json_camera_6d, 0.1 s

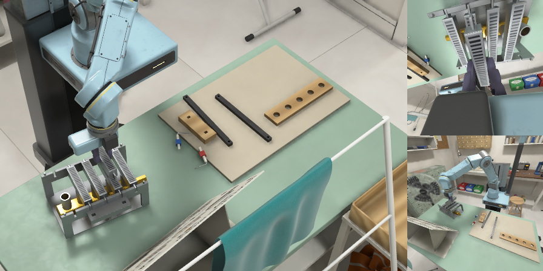R -224 41 1564, -3 65 76, -86 37 -35, 19. Camera 1369, 3 -66 -75
{"arm": {"position": [-0.224, 0.041, 1.564], "rotation": [0.515, 0.657, -0.550, -0.857, 0.375, -0.354], "gripper": 0.019}}

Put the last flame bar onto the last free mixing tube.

{"arm": {"position": [-0.272, 0.061, 1.539], "rotation": [0.502, 0.657, -0.563, -0.865, 0.363, -0.347], "gripper": 0.000}}
